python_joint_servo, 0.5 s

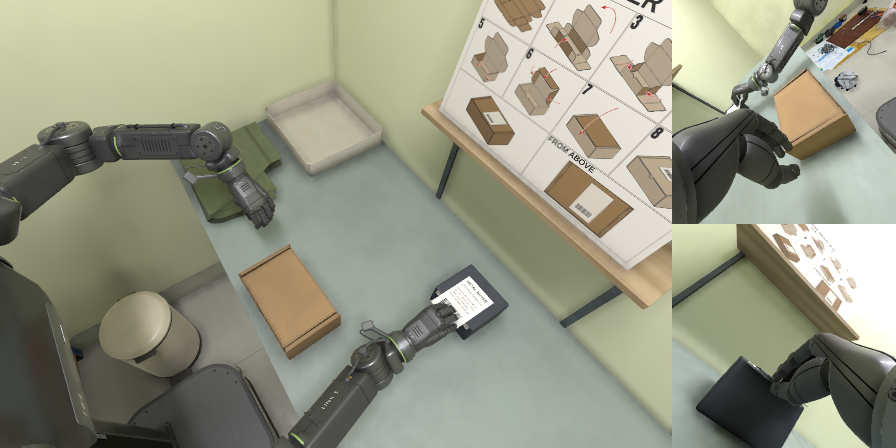R joints 28 14 -26 58 -108 -23 133, 712 -217 880, 85 -5 -52, 52 -2 85, 0, tips 13 33 104, 17 44 106, 3 45 106, -11 43 102, -24 40 92. L joints 51 56 -56 102 96 -66 -47, 479 187 945, 0 -2 -100, -16 99 -2, 17, tips 13 -25 104, 18 -54 105, 3 -54 105, -11 -55 103, -23 -56 92. Torso joints 762. Base. Camera 376 -316 1650, 30 46 -84, 82 -57 -2
right.servo_j([0.484, 0.249, -0.452, 1.018, -1.893, -0.396, 2.319])
right.gripper.move(0.000)
right.move_thumb(0.013, 0.033, 0.104)
right.move_index(0.017, 0.044, 0.106)
right.move_middle(0.003, 0.045, 0.106)
right.move_ring(-0.011, 0.043, 0.102)
right.move_little(-0.024, 0.040, 0.092)
left.servo_j([0.884, 0.971, -0.984, 1.776, 1.676, -1.148, -0.813])
left.gripper.move(0.017)
left.move_thumb(0.013, -0.025, 0.104)
left.move_index(0.018, -0.054, 0.105)
left.move_middle(0.003, -0.054, 0.105)
left.move_ring(-0.011, -0.055, 0.103)
left.move_little(-0.023, -0.056, 0.092)
torso.move(0.762)
base.move(0.000, 0.000, 0.000)

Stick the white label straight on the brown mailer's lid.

right.servo_j([0.371, 0.226, -0.328, 1.199, -1.801, -0.313, 2.118])
right.move_thumb(0.015, 0.047, 0.098)
right.move_index(0.017, 0.033, 0.101)
right.move_middle(0.003, 0.038, 0.103)
right.move_ring(-0.010, 0.040, 0.100)
right.move_little(-0.023, 0.040, 0.092)
left.servo_j([0.882, 0.978, -0.983, 1.787, 1.676, -1.146, -0.808])
left.move_index(0.018, -0.055, 0.105)
